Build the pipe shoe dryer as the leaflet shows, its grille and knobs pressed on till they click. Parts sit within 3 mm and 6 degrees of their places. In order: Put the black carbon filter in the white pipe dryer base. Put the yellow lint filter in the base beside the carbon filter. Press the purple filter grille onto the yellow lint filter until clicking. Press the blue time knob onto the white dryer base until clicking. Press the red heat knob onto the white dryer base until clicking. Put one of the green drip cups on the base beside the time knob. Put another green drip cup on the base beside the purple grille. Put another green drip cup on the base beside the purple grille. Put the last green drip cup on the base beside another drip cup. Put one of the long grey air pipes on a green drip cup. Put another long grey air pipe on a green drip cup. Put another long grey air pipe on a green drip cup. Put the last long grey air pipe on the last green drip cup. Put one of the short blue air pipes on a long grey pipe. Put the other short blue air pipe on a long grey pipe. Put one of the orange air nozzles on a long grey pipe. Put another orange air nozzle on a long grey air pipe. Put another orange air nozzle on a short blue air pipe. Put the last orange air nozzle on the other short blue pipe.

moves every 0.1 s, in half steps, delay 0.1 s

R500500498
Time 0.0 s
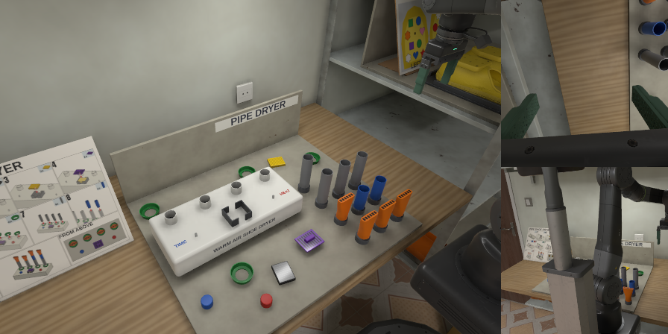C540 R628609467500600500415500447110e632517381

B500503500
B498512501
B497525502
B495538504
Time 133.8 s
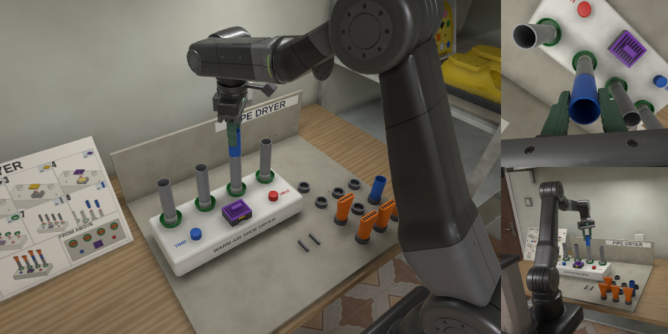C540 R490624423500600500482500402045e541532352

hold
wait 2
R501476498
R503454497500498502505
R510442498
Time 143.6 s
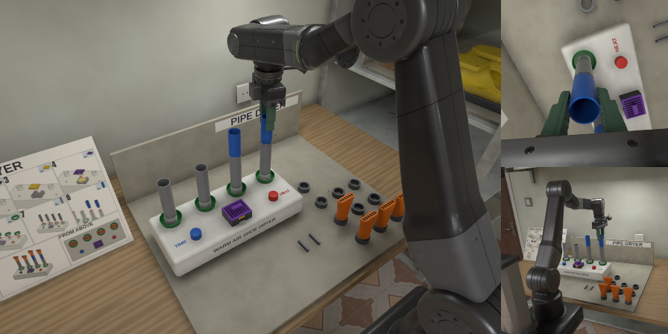C540 R511623437500600500534500406031e549531359

R501510498498500500514
hold
R502502500
hold
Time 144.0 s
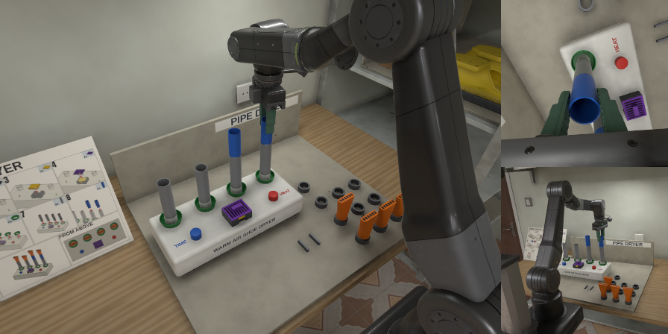C540 R511624437500600499534499406041e549532359

hold
hold
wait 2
R500476498
R501452498
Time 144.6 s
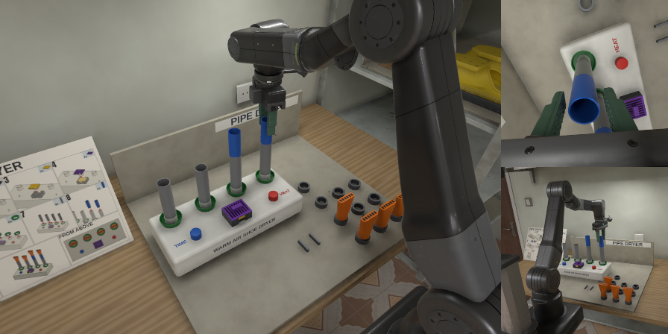C540 R511623437500600499534499406045e549532359

R507434496
R515434492502496500500
R535454481502494500500
R557484470500494500500
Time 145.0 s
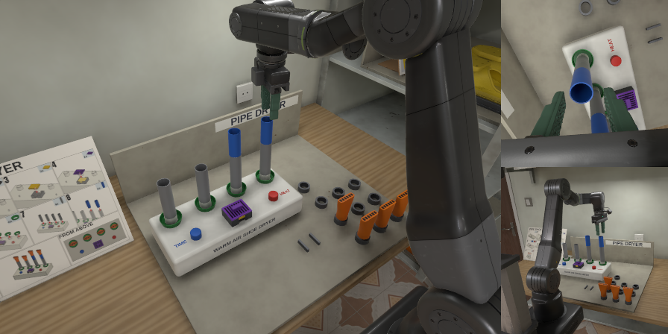C540 R513611436500600500536500407045e551529356

R574514464500492500500
R585538459500492500500
R586550457500492500500
R584552457500490500500
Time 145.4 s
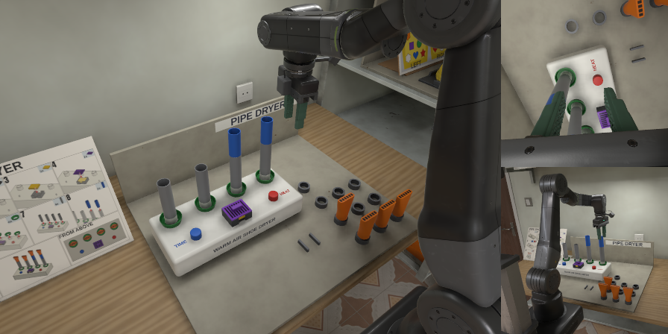C540 R532617427500600500541500409045e562522347

R584554457500490500500
R585554459500490500500
R583558459500492500500
R579562460500492500500
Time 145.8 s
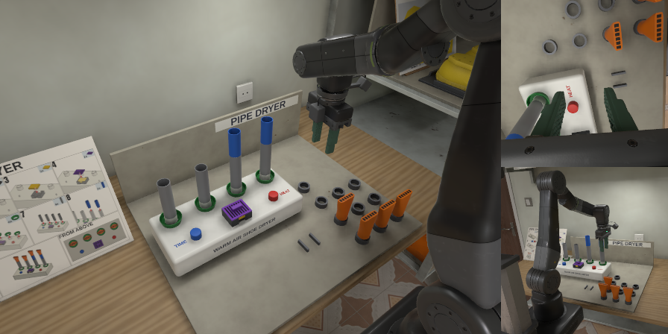C540 R550630418499600500548500412045e569520343

R572570464500490498500
R560578469500490498500
R544582477500492500500
R529578485502492500500
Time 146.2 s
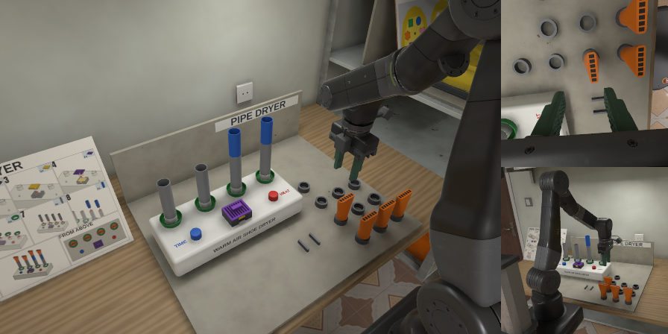C540 R563647412499600499554500416045e570521348

R517562492
R507544496500496500500
R501522498
hold
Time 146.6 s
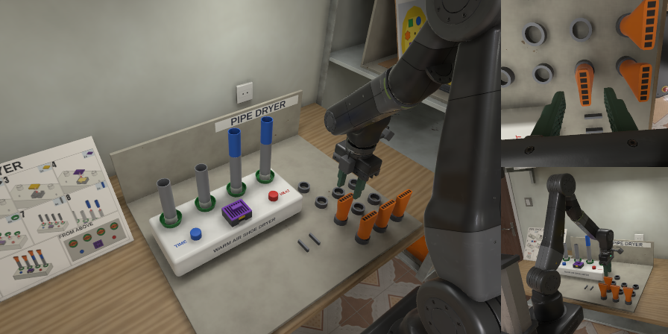C540 R566657411500600500557500418045e569524355

R500498498
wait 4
R498498499
hold
hold
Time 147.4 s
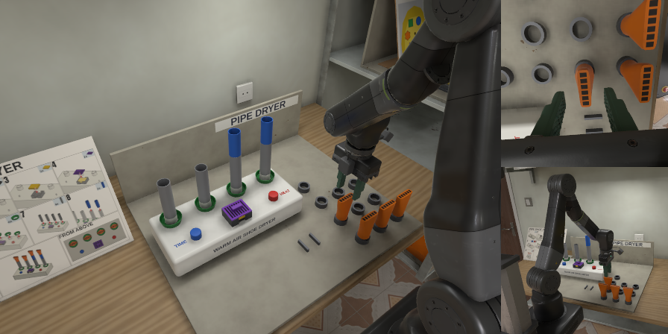C540 R565657411500600500557500418045e568524355

hold
R501516498
R501532498
R500540498
R500538498
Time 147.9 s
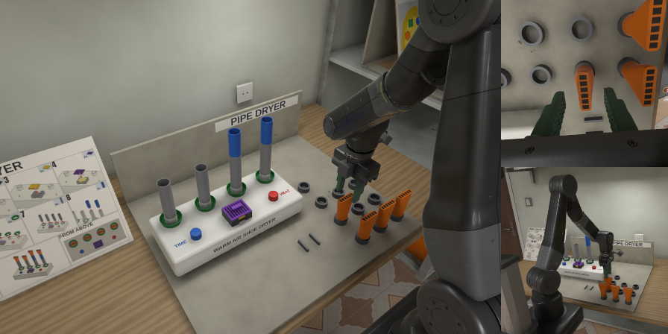C540 R565662411500600500557500418045e567527359

R501532498
R501524498
R500512498
R500502498
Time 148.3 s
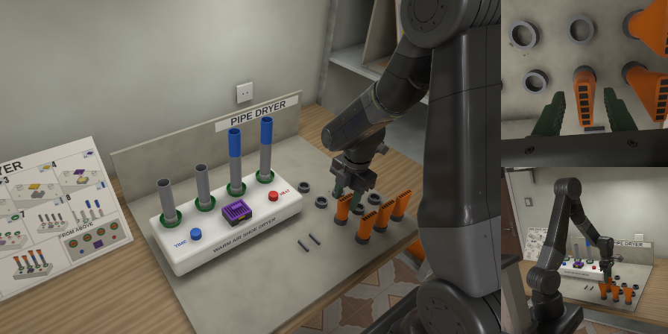C540 R565668410500600500557500418045e565530364

hold
R501498498502500500472
hold
R500500498500500500500
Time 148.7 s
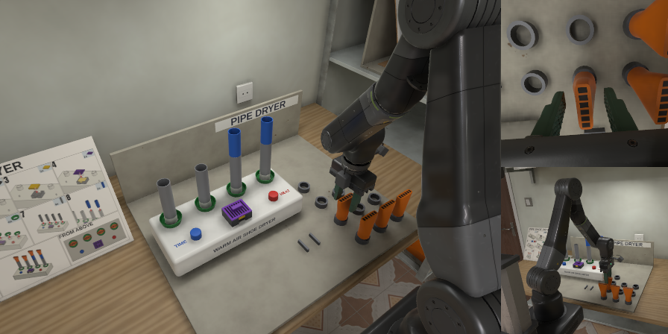C540 R565668410500600500557500418045e565529364

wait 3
R500498498500500500494
hold
hold
R500476498
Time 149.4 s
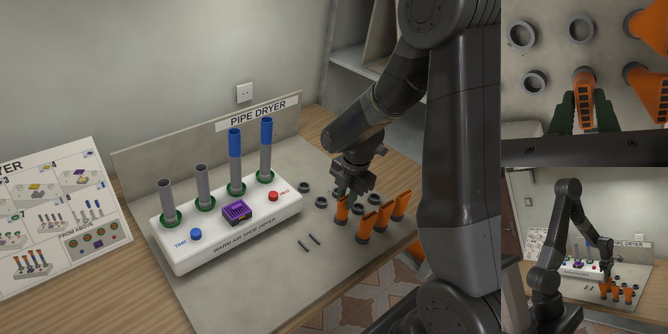C540 R565668410500600500557500418022e565530364

R500452498
R497428497
R489414497
R472412494
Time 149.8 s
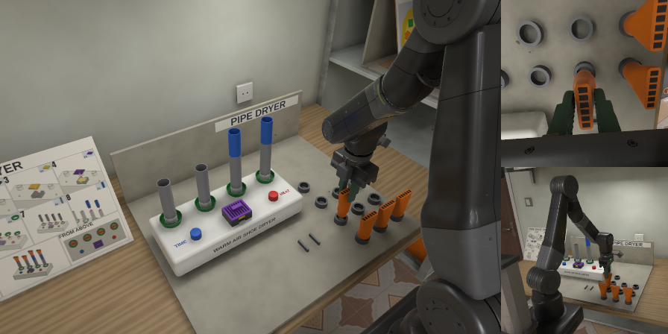C540 R565657410500600500557500418022e569523352

R453418491
R429430488
R415442488
R406454486
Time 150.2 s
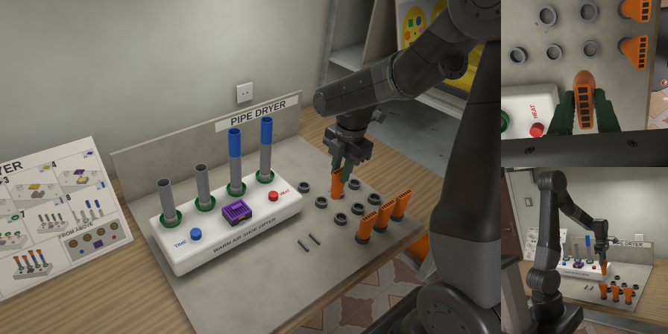C540 R552640409500600500557500418022e568519341

R402462485
R400468485
R400470485
R399468483
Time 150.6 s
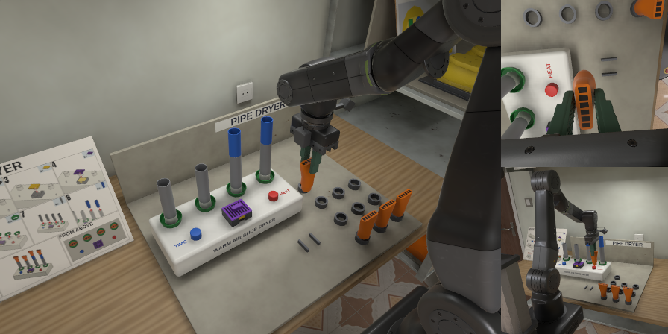C540 R534633406501600500557500418022e564519338

R399468483
R400468485
R400468485
R400468485
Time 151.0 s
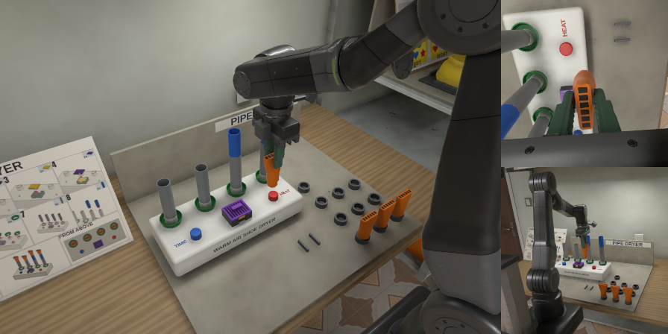C540 R508625403500600500557500418022e555521337

R400468485
R402468485
R402468485
R402468485
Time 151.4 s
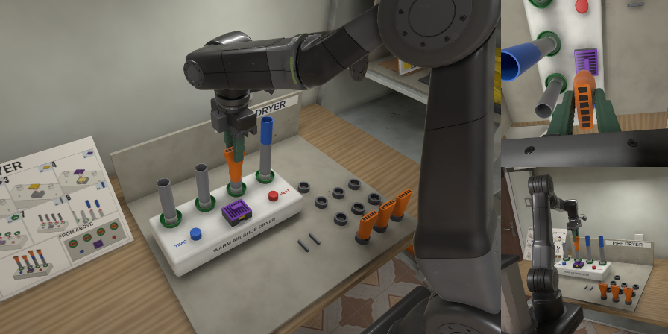C540 R486618399500600500557500418022e544525338

R400468485
R400470485
R402476485
R412488486
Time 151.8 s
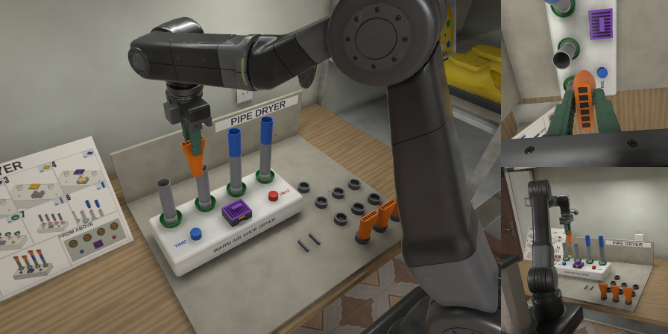C540 R464612396501600500557500418022e531532339

R425502487
R451518493
R476526495
R496516499
